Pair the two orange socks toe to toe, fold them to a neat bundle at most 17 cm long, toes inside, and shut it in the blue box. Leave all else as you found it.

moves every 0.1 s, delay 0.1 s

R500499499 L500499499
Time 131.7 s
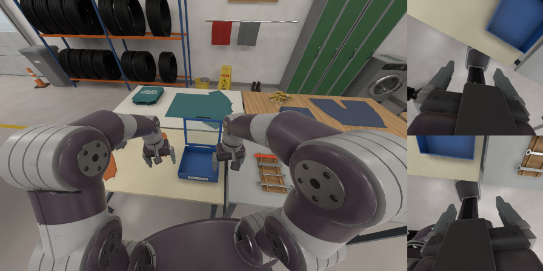C546 R528624328499600501598500517094e545534269 L458634337500600499599500517094e454539279

B501504497
B504514488
B508528476
B512541466
B515551458
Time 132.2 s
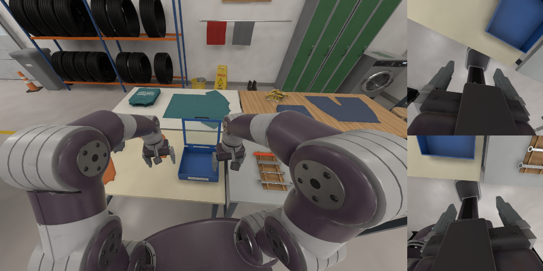C546 R527624328499600501598501517094e544534270 L457633337500600499599501517094e453539278

B516557453
B518560450
B517557452
B515551457
B512542465
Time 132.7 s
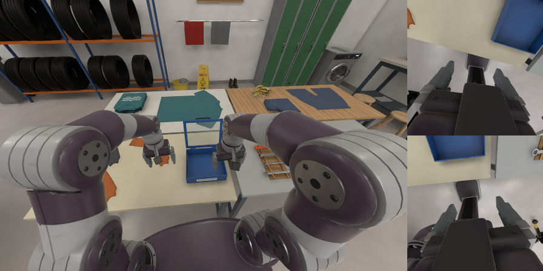C546 R529623328500600501599500517094e548534270 L459634337500600499599500517094e457539278

B509530474
B505516487
B503507496
B507507500
B515515501
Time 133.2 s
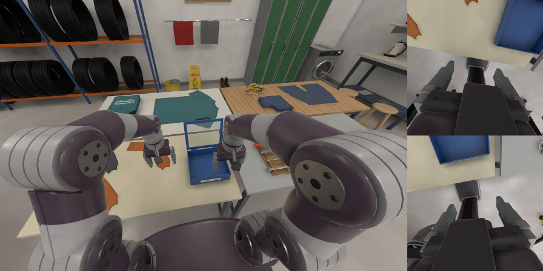C546 R529624328500600501598500517094e546534269 L459634337500600499599500517094e455539279

B524524501
B531531501
B536537500
B541542500
B545545501
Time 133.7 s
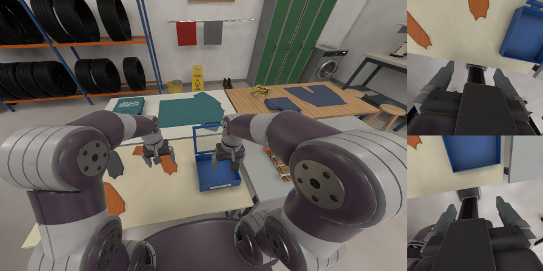C546 R528624328499600501598500517094e547534267 L458634337500600499599500517094e456539277

B547547501
B548548501
B548549500
B545546500
B543544501
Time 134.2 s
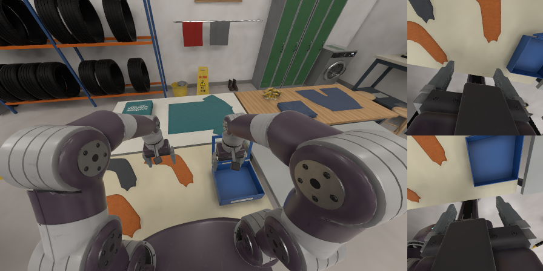C546 R528624328499600501598500517094e548534266 L458634337500600499599500517094e457539277

B539539501
B533533500
B526526500
B518519500
B511512500
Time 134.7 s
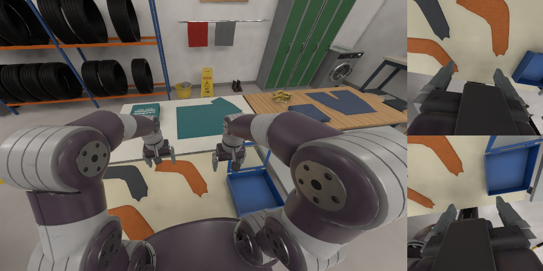C546 R529624327500600501598500517094e547533267 L459634336501600499599500517094e456539277

hold
hold
hold
hold
hold
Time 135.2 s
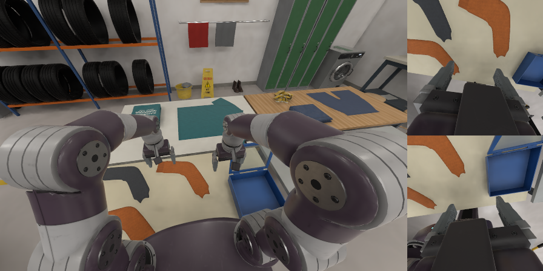C546 R528624328499600501598501517094e544534269 L458633337500600499599500517094e453539279

hold
hold
hold
L490501494
L478504489500499500493
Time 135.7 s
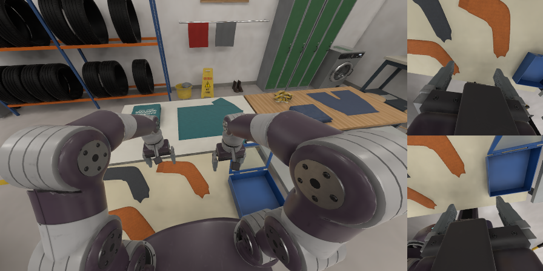C546 R528624328499600501598500517094e545534269 L458634337500600499599500517094e454539279

L465508483
L456510479500498500496
L452511477
L451513476500498501495
L451515476
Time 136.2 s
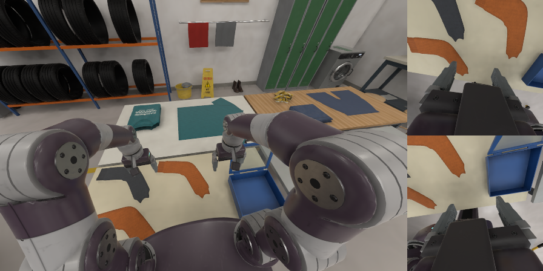C546 R528624328499600501598501517094e545534269 L437639328502600500598498520078e448538275

L451517477500498502496
L452518477
L452519477499498501496
L453520477
L453521478500498502496
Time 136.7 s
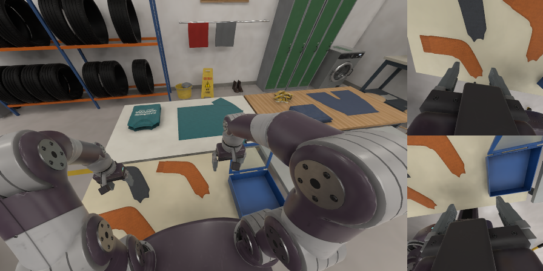C546 R528624328499600501598501517094e545534269 L412648317502600500597498523070e438540275

L454522478
L454523478499499502496
L455524478499498502500
L455526478500498501496
L457527479
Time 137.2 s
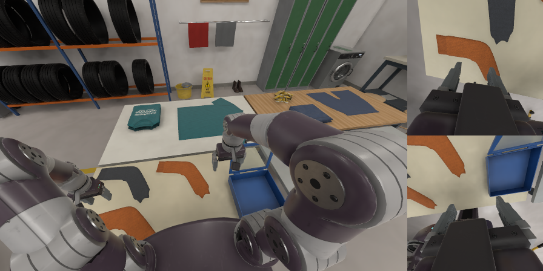C546 R528624328499600501598501517094e545534269 L388661306501600500597499526058e422547278

L458529480500499502497
L459532481499498502500
L461534482499498502496
L463536482
L466536483500499501500
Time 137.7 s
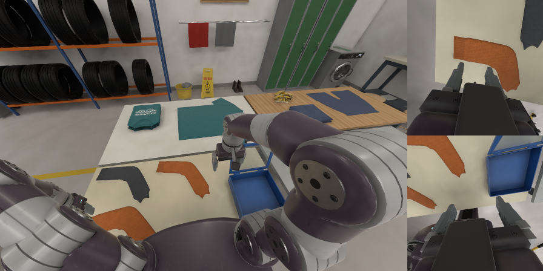C546 R528624328499600501598501517094e545534269 L366678296501600500596499528051e402561278

L472530487
L481521491500499502500
L491510495
L498503498
hold
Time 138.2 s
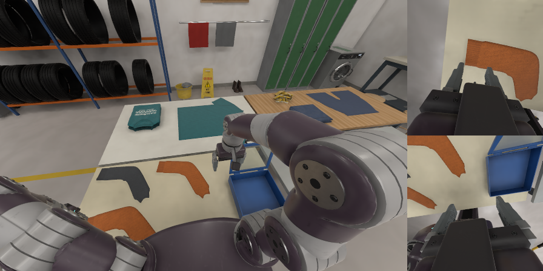C546 R529624328499600501598500517094e546534269 L356689291500600500596500529051e392574276

hold
hold
hold
L501498500
hold
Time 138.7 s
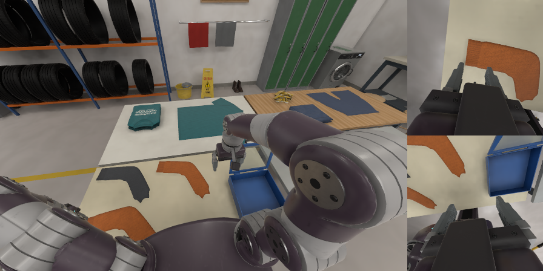C546 R529624328500600501598500517094e545534269 L356690291500600500596500529051e391574276

hold
hold
L502510500
L503523502
L503535503
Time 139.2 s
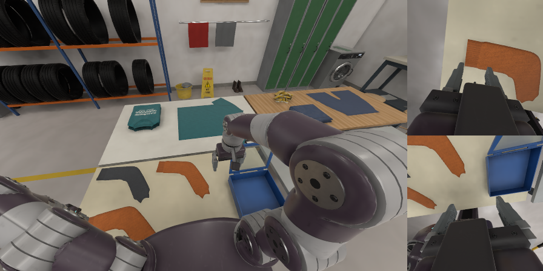C546 R528624328499600501598500517094e545534269 L356693292500600500596500529051e391575276

L503539502
L502533501
L501523500
L501517499
L501515499
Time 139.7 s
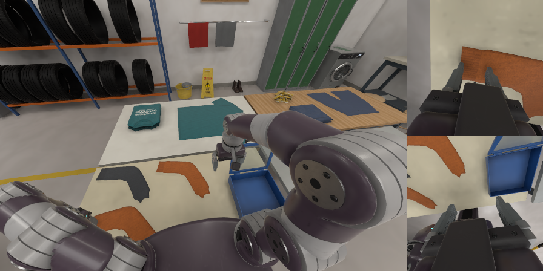C546 R529624328499600501598500517094e545534269 L357709293500600500596500529051e386589279

L501509500
L501504499501500500497
L501504499500500500496
hold
L502504500500500500503
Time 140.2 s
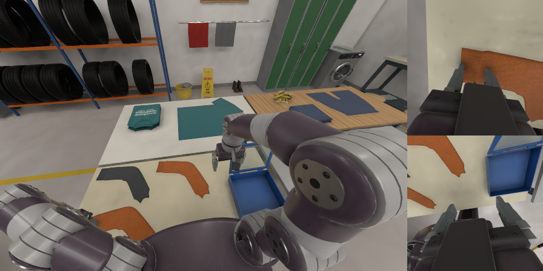C546 R528624328499600501598500517094e545534269 L356711293500600500596500529047e384592279

hold
hold
hold
L505503500500500500490
L508503501500500500490
L510502502500500499490
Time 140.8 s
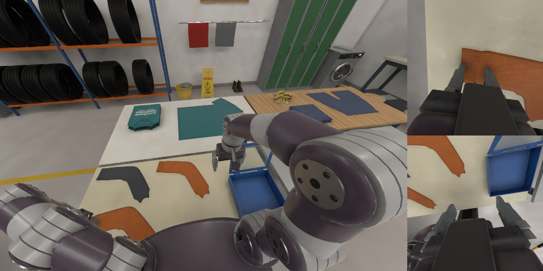C546 R528624328499600501598500517094e545534269 L357711293499600500596500529040e385592280

L511501502500500499490
L511501503500500500490
L510500502500500500490
L507500501500500500490
L504499500500500500490
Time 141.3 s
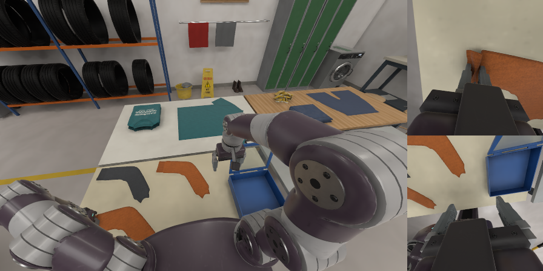C546 R528624328500600501598500517094e545534269 L361711294499600500596500529016e387590281

L503489500500500499492
L502476500500500499495
L502460501501501500500
L505450501
L506446502501501500500
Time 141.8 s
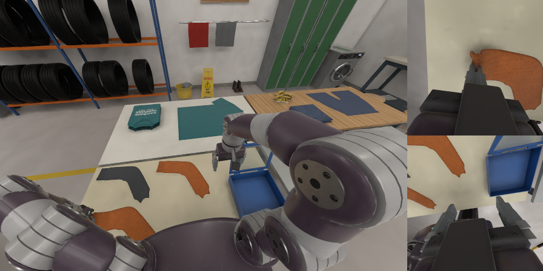C546 R529624328500600501598500517094e545534269 L362700294500600501596500528004e390582280

L507445502501502500500
L508446503502503500490
L509445504502503500500
L511445505502503500500
L512446505502504500500
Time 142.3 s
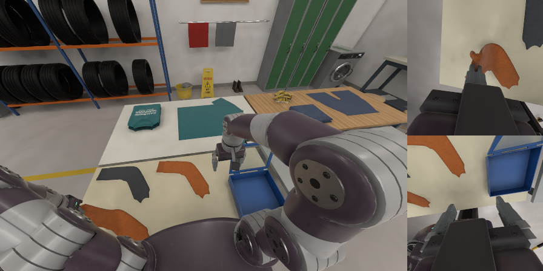C546 R528624328500600501598500517094e545534269 L366671296498600504597501525004e403560275

L514447506503504500500
L516447507504505500500
L518448508504506500500
L521448510505507500500
L524450511506508500500
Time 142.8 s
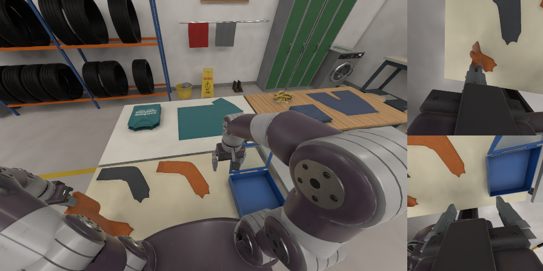C546 R528624328500600501598500517094e545534269 L372646299497599510598501517004e420544268

L526450512507508500500
L527452513507509500500
L527455513507509500500
L522464511506508499500
L517474508504506499500
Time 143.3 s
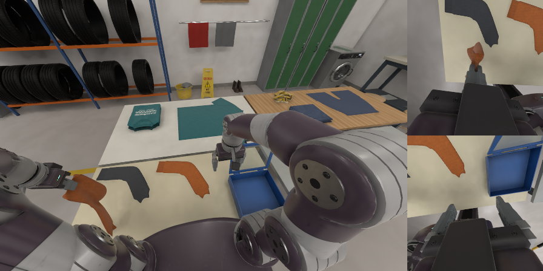C546 R528624328500600501598500517094e545534269 L386619306498597523600501502004e439536259

L509487504
L503495502
hold
L500499500501501500500
hold
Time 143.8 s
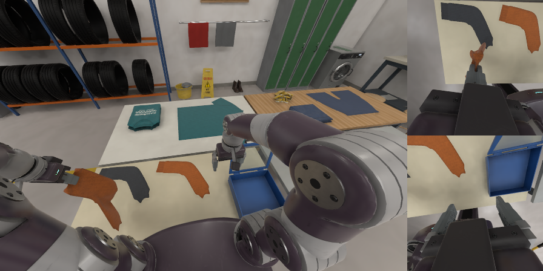C546 R528624328499600501598500517094e545534269 L389615308501597525600500498004e443535257

hold
hold
hold
hold
hold
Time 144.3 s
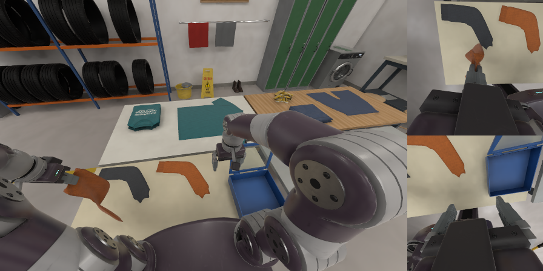C546 R528624328499600501598500517094e545534269 L389615308501597526600500497004e443535257

hold
hold
hold
hold
hold
